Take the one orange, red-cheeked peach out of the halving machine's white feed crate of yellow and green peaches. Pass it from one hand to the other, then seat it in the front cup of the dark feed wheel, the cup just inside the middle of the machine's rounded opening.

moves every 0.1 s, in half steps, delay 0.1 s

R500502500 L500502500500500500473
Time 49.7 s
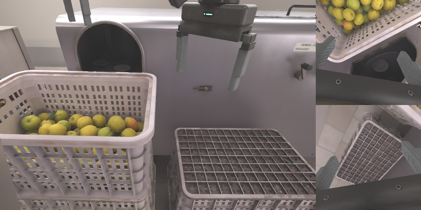C534 R523536327500600500428500570110e535434270 L435521398500600500429500570110e384438363

L475500490503500497500
L437500476506500490500e414512459
L421510470510500483500e378532447
L433524471515502476500e371560453
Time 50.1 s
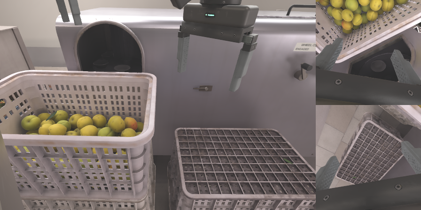C534 R524537327500600500428500570110e535434270 L428520395504600503428501570083e375440360

L449536475516502473500e378576454
L466548479518500471500e390578446
L484556483519500469500e406568436
L492560483521500466500e418558427
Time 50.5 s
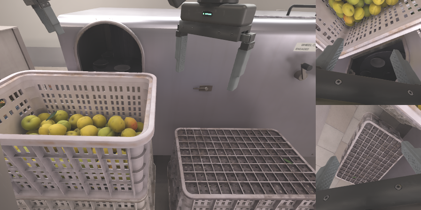C534 R523536327500600500428500570110e535434270 L418528390525596515430507571083e350455350

L496566483522500464500e430554424
L503574485522500464500e443550434
L511582487522498464500
L522590490521498468500
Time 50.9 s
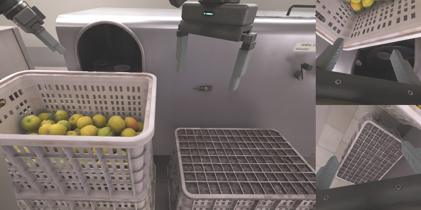C534 R523536327500600500428500570110e535434270 L419542387548583529433513573083e335468337

L532596494518500473500
L540600496510500483500
L547600499505500495500
L555598499500500508500
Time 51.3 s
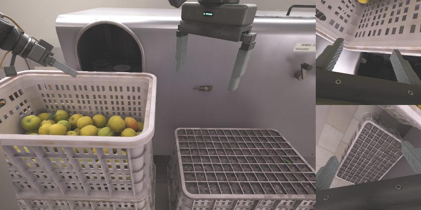C534 R523536327500600500428500570110e535434270 L426561385561570537435517574083e331483337

L560594502495500520500
L565590505487500530500
L571586505481502540500
L571576512478502544500
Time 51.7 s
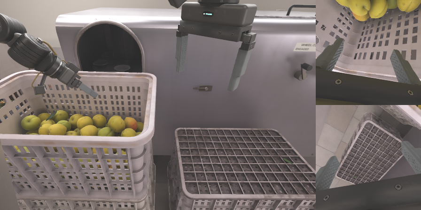C534 R523536327500600500428500570110e534434270 L439580386550581532434511574083e344497360

L572566517479500548500e678574621
L577558520480500546500
L582552523485502541500e683534575
L577560522490500527500e649522546
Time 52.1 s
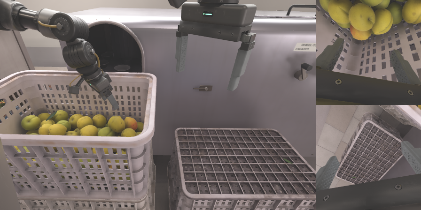C534 R523536327500600500428500570110e534434270 L455594389523596519433501574083e377512384

L572566524497500513500e611520524
L547568517e564530507
L523562509
L505540503
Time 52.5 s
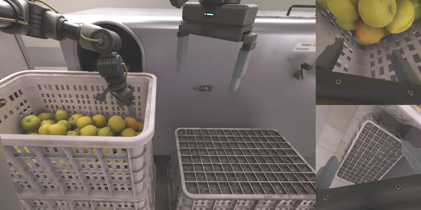C534 R524536327500600500428500570110e534434270 L468607393514598516433497575083e401519390

L499516502
L499504502500500500500
hold
hold
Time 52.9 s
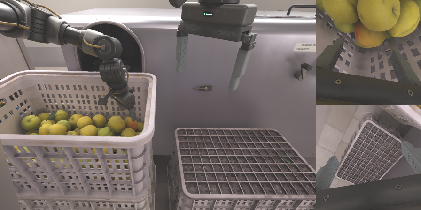C534 R523536327500600500428500570110e534434270 L469610393514598516433497575083e403522390

hold
hold
L498504500
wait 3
L501530504
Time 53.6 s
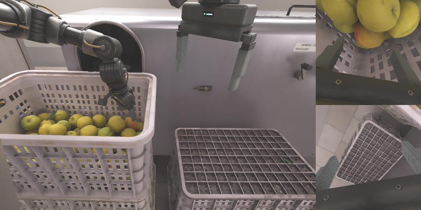C534 R523536327500600500428500570110e534434270 L469610393514598516433497575083e402522390

L501554506
L503560505
L506552507
L505542505
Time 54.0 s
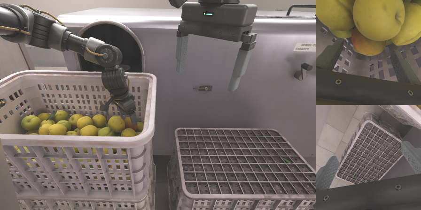C534 R523536327500600500428500570110e534434270 L469618394514598516433497574083e404526389

L503532503500500500497
L500522502
L502514501
L500508500500500498497
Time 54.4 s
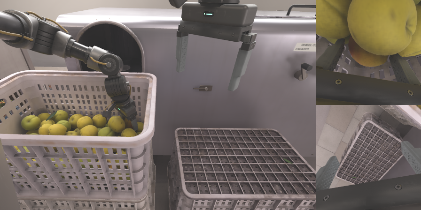C534 R523536327500600500428500570110e534434270 L470625395514598516433497575080e405530388

L500504500
L500502500500500500497
hold
L500502500500500500497
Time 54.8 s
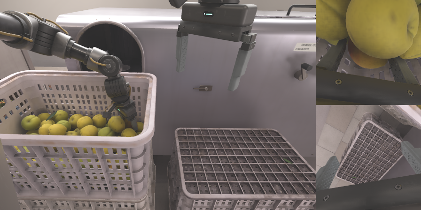C534 R523536327500600500428500570110e534434270 L470626395514598516433498575074e405530387

hold
L500502500500500500497
hold
L500502500500500500497
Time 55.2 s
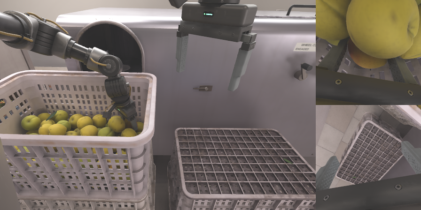C534 R523536327500600500428500570110e534434270 L470626395514598516433497575071e405530387

L500502500500500500497
L500502500500500500497
L502502500500500500497
L502502500500500500497
L502502500500500500497
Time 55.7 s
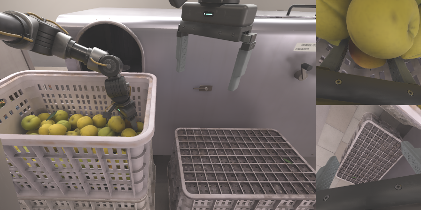C534 R523536327500600500428500570110e534434270 L470626395514598516433497575068e405530387

L500502500500500500497
L500502500500500500497
L500502500500500500497
R512504489502508501473 L503492503
R532506470505522505500 L508472508500500500497
R549508457508534508500 L510442508e499460513
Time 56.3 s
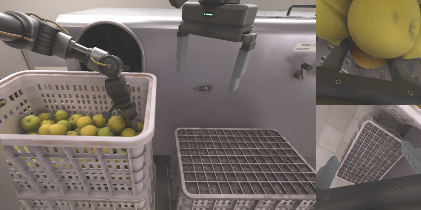C534 R524536327500600500430500571110e536434269 L470625395514598516433497575067e406530388

R554514452511538510500 L511410502e496444515
R553520454511538510500e592512447 L507392494500500500497e494438516
R550526459509540512500e599526449 L506386492500504500500e495434514
R547532466507540513500e599540451 L506390490502514501500e506420515
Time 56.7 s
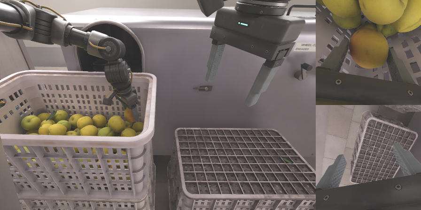C534 R534539317494600508451490586083e552434260 L472608395514598516433498575067e405521390

R546538470507538513500e591548453 L513390486503526503500e514400513
R547544474507538513500e591560453 L518390481503538505500e521390511
R546550477505538513500e580560458 L525390475504544507500e528386504
R540556480506538515500e573566460 L534394471504550507500e536382497
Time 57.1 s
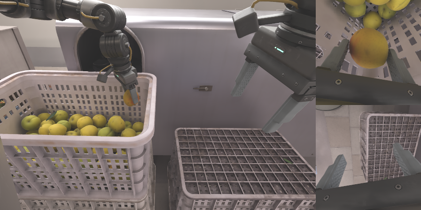C534 R544546311488598516478482596083e573445250 L474585393516598516447495585067e407503393

R538560487506538515500e569574461 L545400466506552507500e547384491
R535564491504536516500 L557410462506556507500e556400486
R534566494504534516500 L567420455506560507500e565406480
R530568497504532516500 L578438450507562504500e574420476
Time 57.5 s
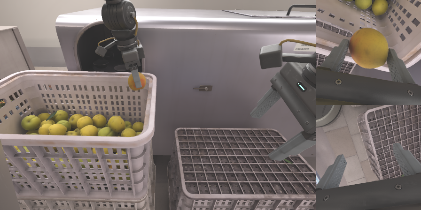C534 R552558308483596523507478597083e587460243 L483564386516598514481489598067e416481391

R527568500504532516500 L583454445507562504500e582442474
R526570504504530516500e537582475 L591472441507564504500e590460472
R522570507503528514500e533582474 L594492438509564504500
R522570507501526514500 L594512438509560504500
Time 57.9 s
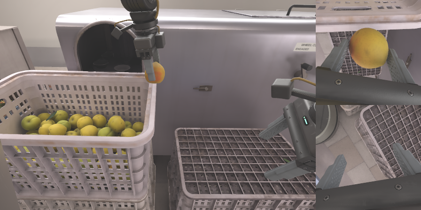C534 R558572308478593530531477592083e595476238 L500554374518598511527484595067e433469386

R519572510501526514500 L592528438509558502500
R517572510501520512500 L585544444509556502500
R515572513 L580558448509554502500
R515566513 L573570453507550502500
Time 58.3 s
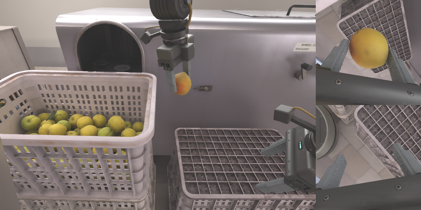C534 R562587309475590535549481585083e598491236 L520558361520598509565480574067e454471380

R511556510 L568582457506548501500
R506538507 L559592463508544500500
R501518504 L550598467508542500500
L540602472508538498500
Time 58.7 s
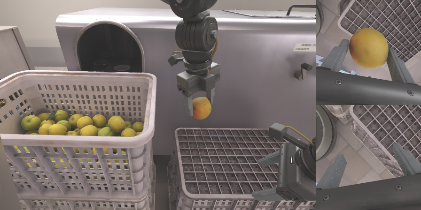C534 R565598311474590535550481585083e598499238 L534575352521598507586478546067e471482373

L536608477506536499500
L527610483504528499500
L522614488502514500500e529576474
R500502502 L517616492501504498500e524576473
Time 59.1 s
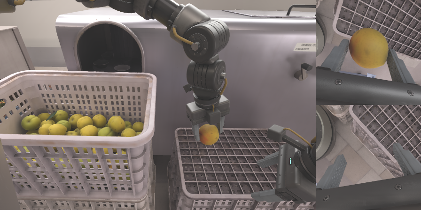C534 R565598311474590535550481585083e598500239 L542596346522597505595477521067e480498368

L511616495e520578472
L504604499
L500588502
L499562502
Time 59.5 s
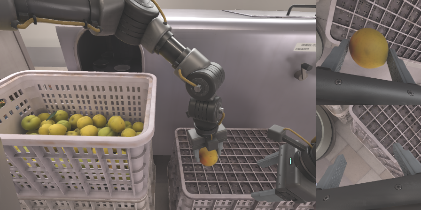C534 R565598311474590535550481585083e598500239 L545619344523597505595476519067e485515361

L499528502
hold
hold
hold
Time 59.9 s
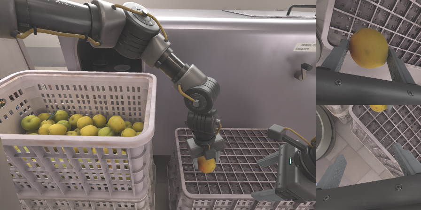C534 R565598311474590535550481585083e598500239 L545627344523597505595476519067e485521359

L499502502
hold
hold
R499502502 L499502502
hold
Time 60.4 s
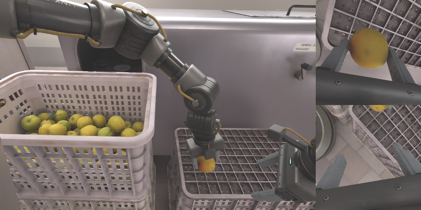C534 R565598311474590535550481585083e598500239 L545627344523597505595476519067e485521360

hold
hold
L498520500
L496538501
L494542501e491534496
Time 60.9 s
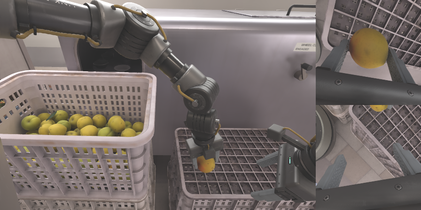C534 R565598312474590535550481585083e598500239 L545628345523597506595476519067e485522359

L497534503e493530496
L497536503e492532494
L498536500e498530490
L498532500e496522493
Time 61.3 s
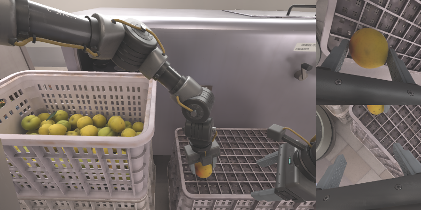C534 R565598312474590535550481585083e598500239 L544636345523597505595476519067e483530357

L500522500
hold
L500504502
hold
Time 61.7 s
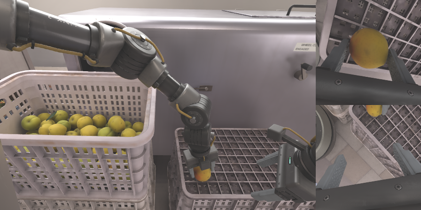C534 R565598312474590535550481585083e598500239 L544640345523597505595476519067e483534356

hold
L500504502500500500516
hold
hold
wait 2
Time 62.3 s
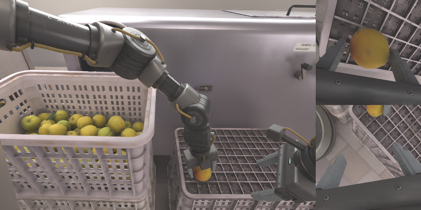C534 R565598312474590535550481585083e598500239 L544641345523597505595476519083e483534356

hold
L498488500
L496464499
L492438500
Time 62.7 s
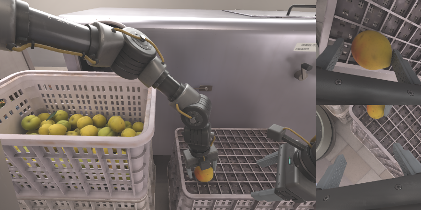C534 R565598312474590535550481585083e598500239 L544640345523597505595476519083e483533356

L489418498
R487514515503506503500 L484404504500502502500
R470532544506516509500 L474402512500508502500e480414546
R456548564510524514500 L468404522500512502500e471410548
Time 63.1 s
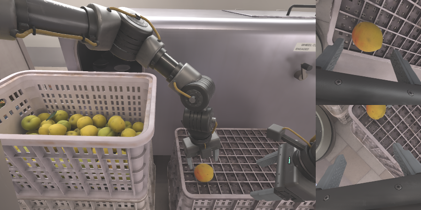C534 R564599313474589536551481584083e598501239 L542623345523597506595476519083e480522364

R452554571513528518500 L464402529500512502500e466408545
R451558570513530521500 L463404527499512504500e460416541
R454560567514532523500 L463404525499514504500e459420535
R459564561516534525500 L463406527501514504500e454414532
